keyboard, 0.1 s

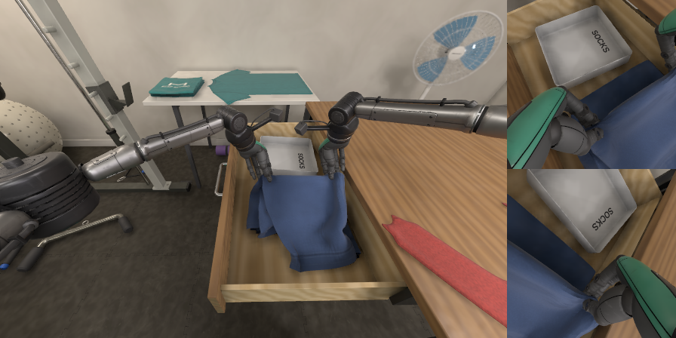R 239 388 403, 19 89 -42, 5 42 91, 0, tips 13 38 123, 21 50 126, 5 52 127, -12 47 122, -27 49 110. L 46 390 394, 34 83 -44, -18 -40 -90, 0, tips 19 -38 124, 22 -53 127, 6 -52 125, -12 -45 119, -28 -49 109. Base. Head 0 29. Camera 1209, 0 67 74, 100 0 0

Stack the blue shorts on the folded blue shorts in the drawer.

R> w7 L> f1 w7
